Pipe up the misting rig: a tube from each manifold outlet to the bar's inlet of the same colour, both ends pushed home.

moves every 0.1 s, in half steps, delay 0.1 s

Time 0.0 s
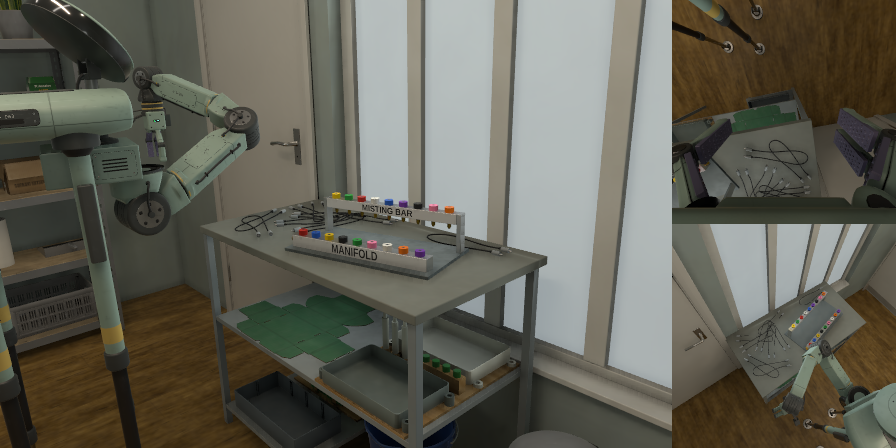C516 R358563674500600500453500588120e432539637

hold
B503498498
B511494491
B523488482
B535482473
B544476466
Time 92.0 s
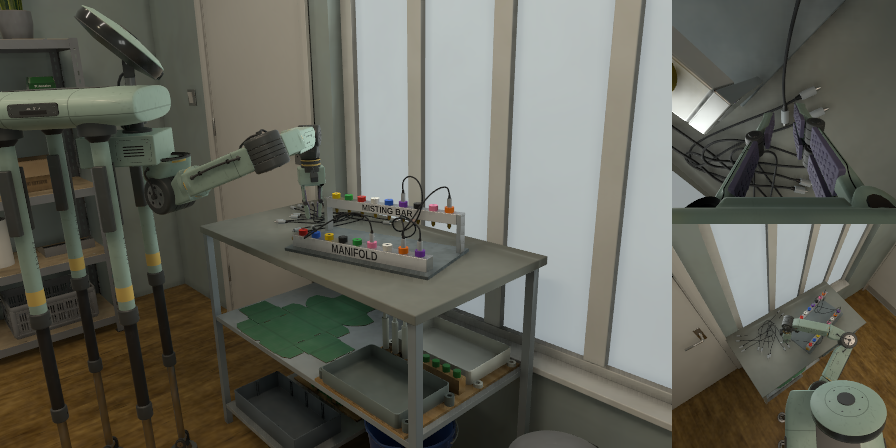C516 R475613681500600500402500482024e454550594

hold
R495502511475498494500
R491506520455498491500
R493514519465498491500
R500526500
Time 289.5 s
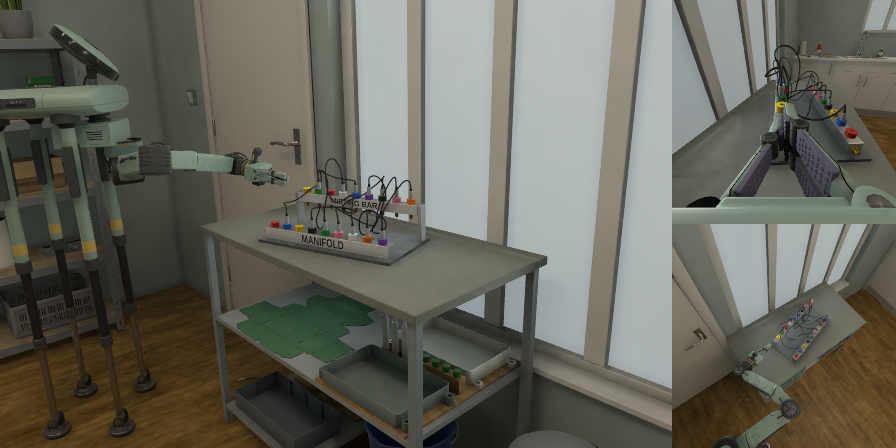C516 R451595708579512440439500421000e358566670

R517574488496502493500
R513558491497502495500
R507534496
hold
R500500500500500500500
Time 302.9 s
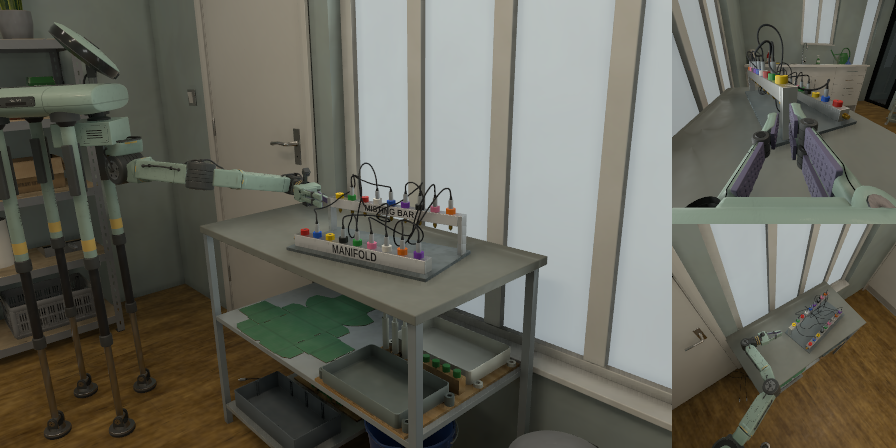C516 R480605697547506412412499453016e382581696

R437444571509488515500
R429446579511482521500
R418450589514476526500
R413454596517474531500e480442483
R406460607520470536500e478400499
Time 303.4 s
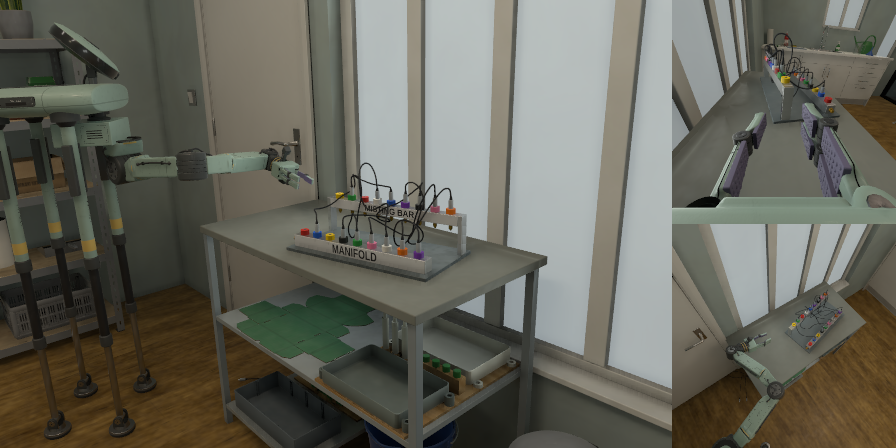C516 R463593717558523422422491438045e378573690

R402468612520470538500e474376512
R395476618521468538500e476396515
R395488618523466541500e486444513
R394502622524464543500e492462515
R394512620522466543500e507484520
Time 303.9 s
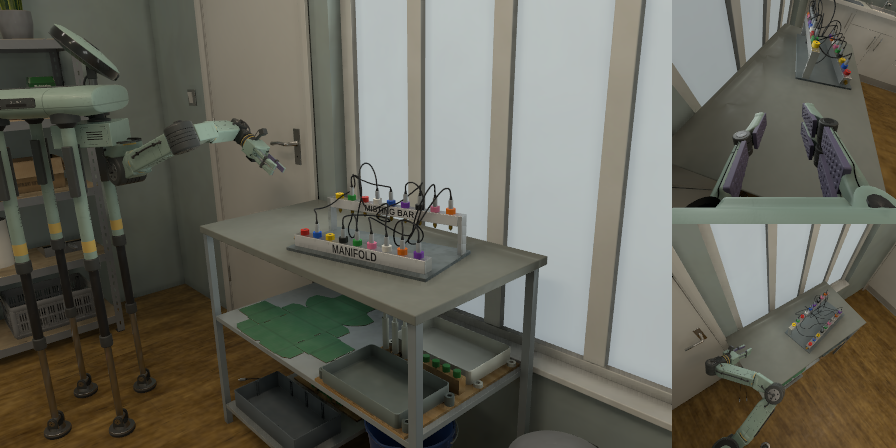C516 R434587750564560452452482414045e372548692

R399528617523466541500e519504525
R399546619523464541500e520504528
R404560612521468538500e525514531
R407570609521468538500e535538533
R415578603520470536500e541556535
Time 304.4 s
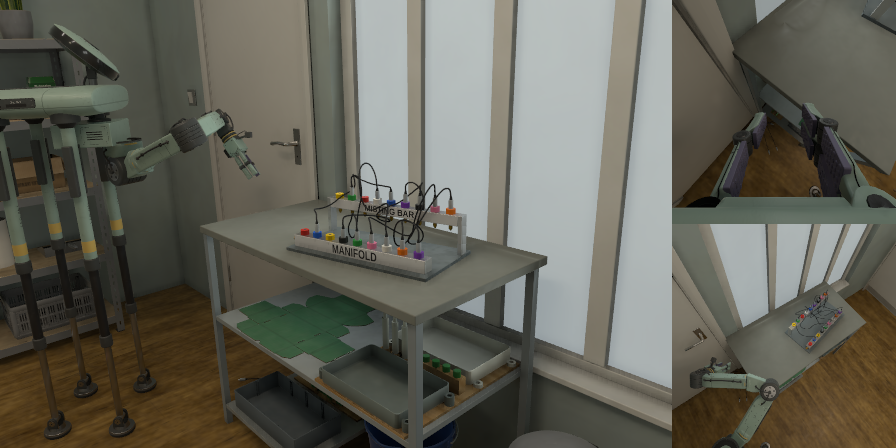C516 R411597777551584480482488402045e377549698

R424580591519474531500e538562536
R430580582516476529500e535564533
R443572566513480524500e528558529
R465546541509488515500
hold
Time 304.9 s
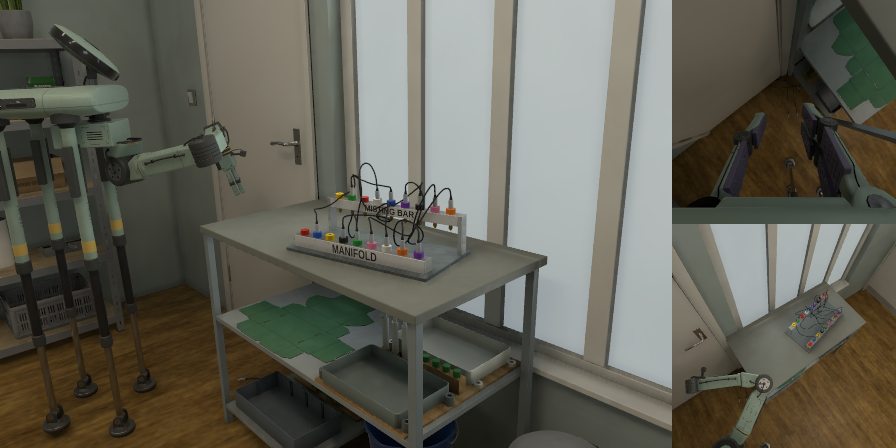C516 R393617798531595501505499400045e386563708

hold
hold
R500500500
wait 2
B500502499
B499506496
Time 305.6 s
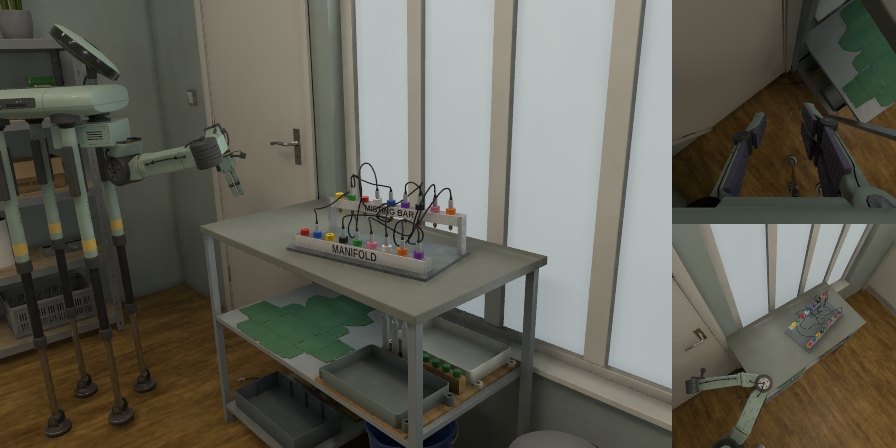C516 R393617799530595502505501400045e387565708

B498511493
B498516489
B497520486
B497524484
B496528481
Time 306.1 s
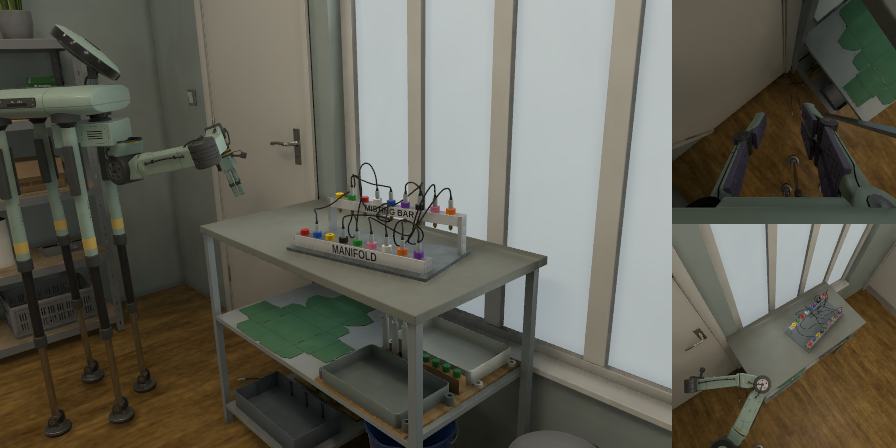C516 R394617801530595501502501400045e385565710

B496532479
B496534477
B496537475
B495539473
B495541472
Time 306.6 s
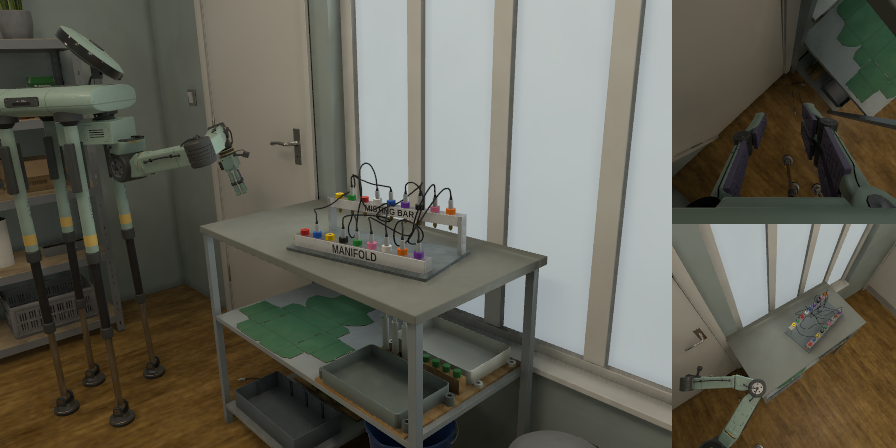C516 R396617807530595499493501400045e378565718

B495543471
B495545469
B495544470
B495544470
B495544470
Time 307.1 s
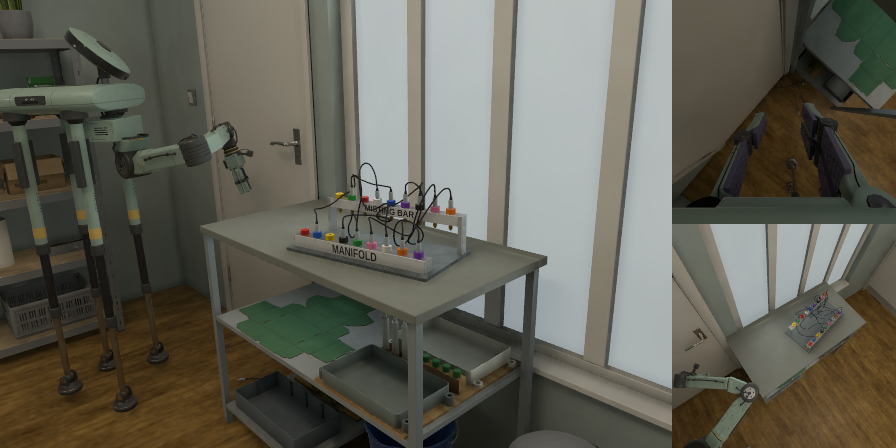C516 R399617813530595496483501401045e373565725

B494544470
B495542472
B495540473
B496539473
B495536475
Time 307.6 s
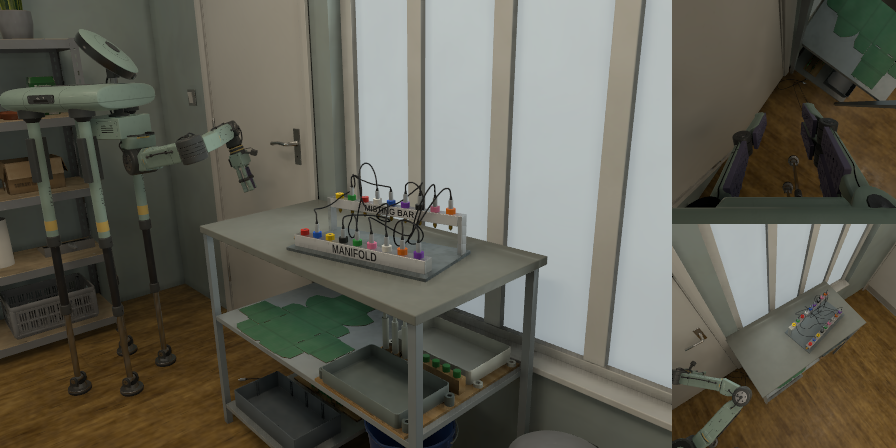C516 R403617819529595492473501404045e367565735

B496533477
B496529481
B497525483
B497522485
B498518488
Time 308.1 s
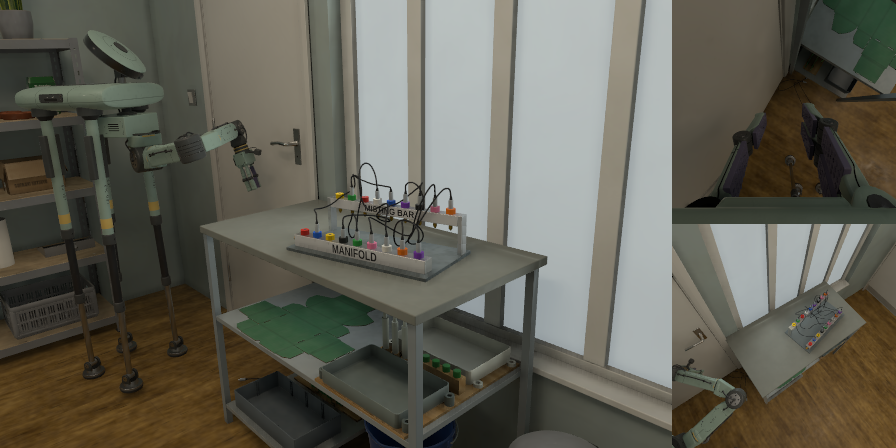C516 R406617823529595490465501406045e364565742

B498513491
B499508494
hold
hold
hold
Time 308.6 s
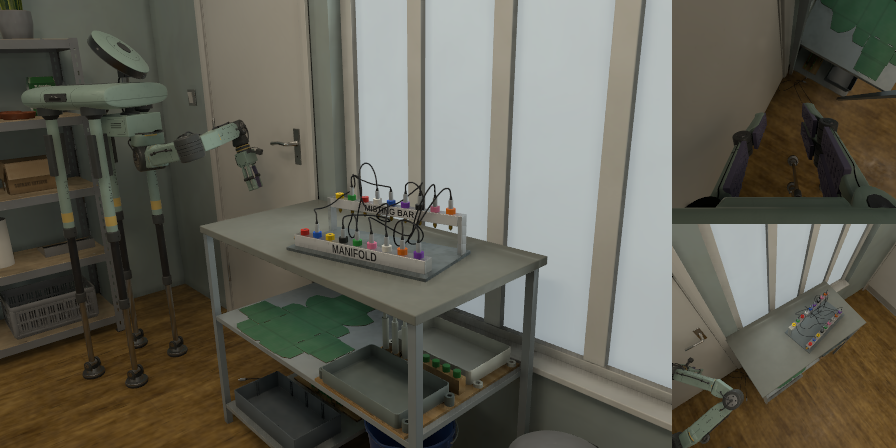C516 R407617824528595489462501407045e363565745

hold
hold
hold
R500506500
R500514500e500514500
R500522500e500522500
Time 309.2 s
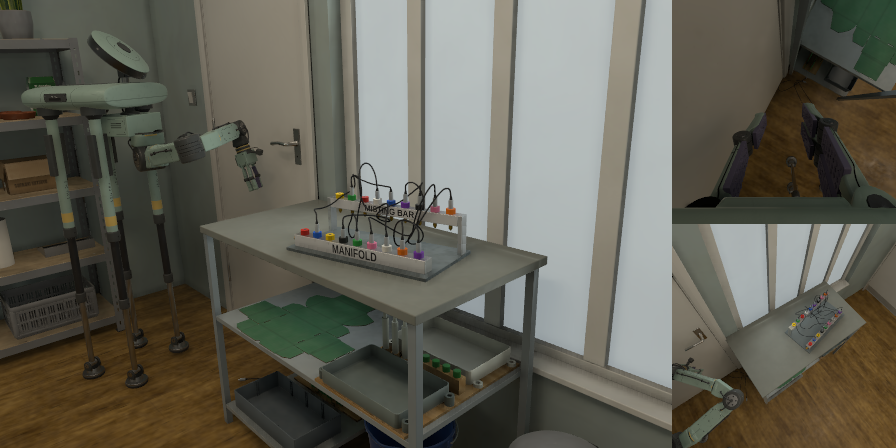C516 R407618824528595489462501407045e363566744

R500528500e500530500
R500534500e500536500
R500544500e500542500
R500550500e500546500
R500552500e500548500
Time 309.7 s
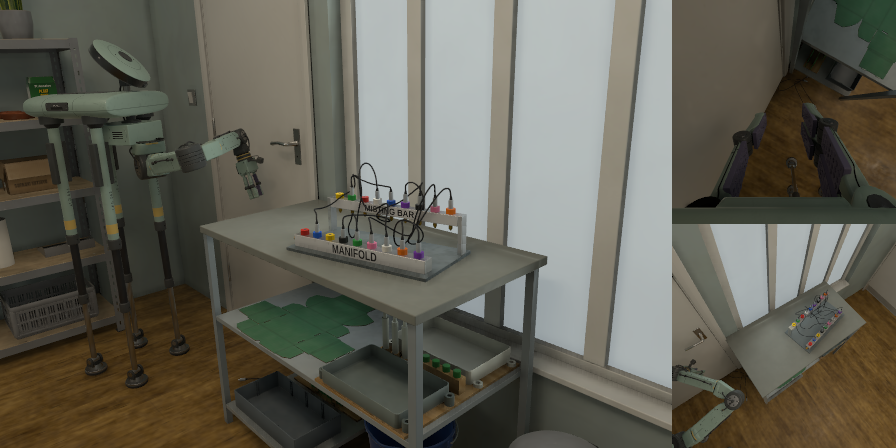C516 R407628824528595489462501407045e363574744

R500552500e500550500
R500546500e500546500
R500544500e500546500
R500546500e500546500
R500546500e500546500
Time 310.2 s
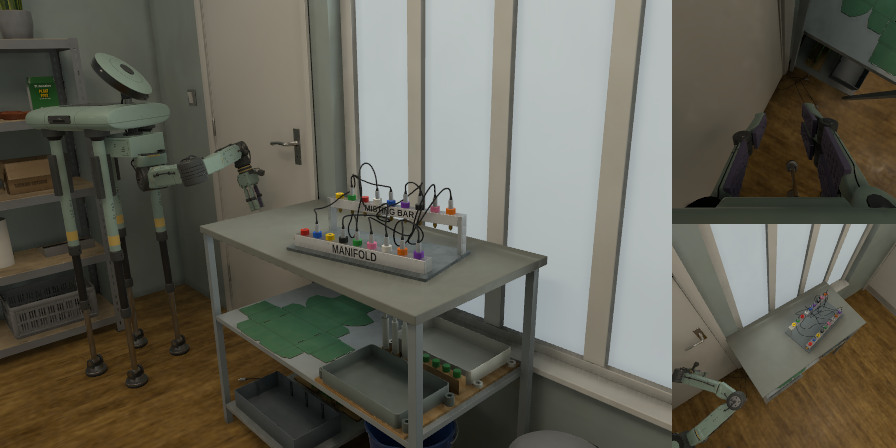C516 R407641824528595489462501407045e363587744

R500544500e500546500
R500544500e500544500
R500544500e500544500
R500544500e500544500
R500542500e500544500
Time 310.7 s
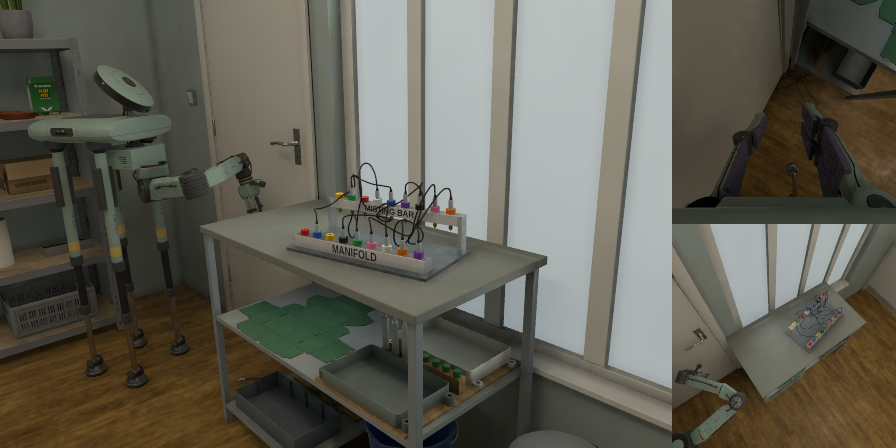C516 R407653824528595489462501407045e363599744

R500544500e500544500
R500546500e500544500
R500544500e500544500
R500544500e500544500
R500540500e500542500
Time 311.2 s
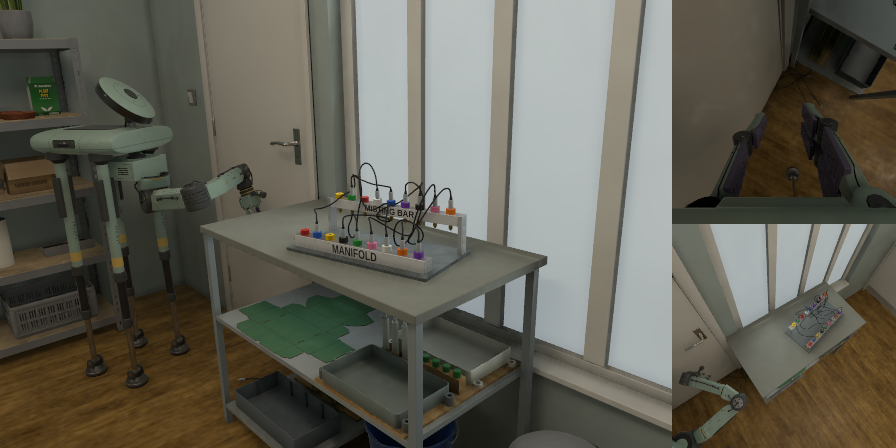C516 R407665824528595489462501407045e363611744

R500542500e500542500
R500542500e500542500
R500542500e500542500
R500540500e500540500
R500538500e500540500
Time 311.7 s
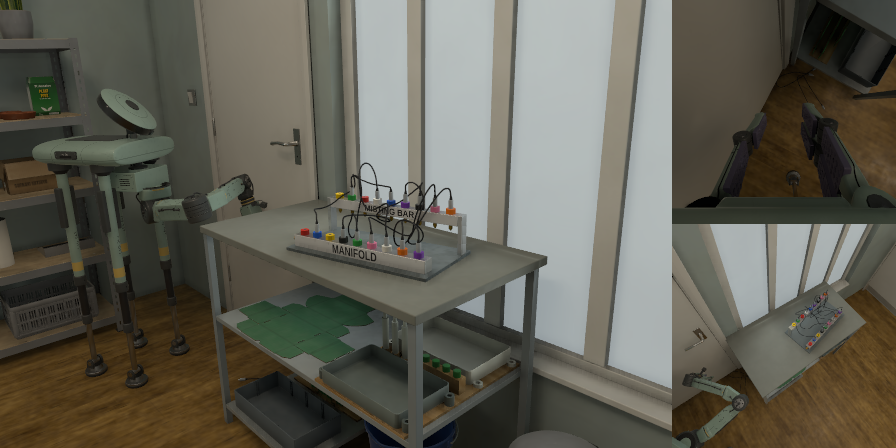C516 R407676824528595489462501407045e363622744

R500542500e500542500
R500542500e500542500
R500542500e500542500
R500540500e500540500
R500540500e500540500
